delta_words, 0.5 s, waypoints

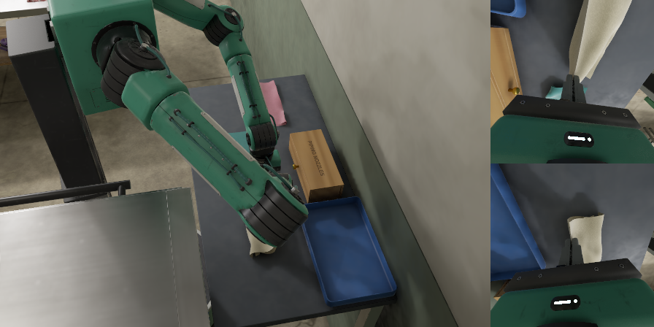R 76 1200 788, 0 100 -1, -98 0 -17, 2. L 44 1200 972, 0 100 2, -99 1 -17, 2. Base. Camera 2126, 0 75 66, 100 0 0

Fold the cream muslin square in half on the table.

R right 35 down 34 away 6 tipaway 0 close 2 L right 37 down 33 away 6 tipaway 0 close 2 B500500500
